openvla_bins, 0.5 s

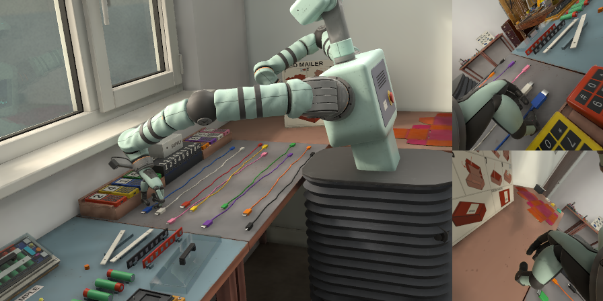R 266 -153 1980, 12 88 46, 96 1 -27, 9, tips 14 24 90, 15 55 92, 5 37 62. L -216 168 1434, -5 98 19, -80 -15 58, 9, tips 15 -24 90, 15 -55 91, 5 -37 62. Base. Camera 573, -8 -95 -30

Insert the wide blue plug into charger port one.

128 128 128 128 128 128 29 128 128 128 128 128 128 128 128 128 128 130 129 128 128 128 30 128 128 128 128 128 128 128 128 128 128 128 128
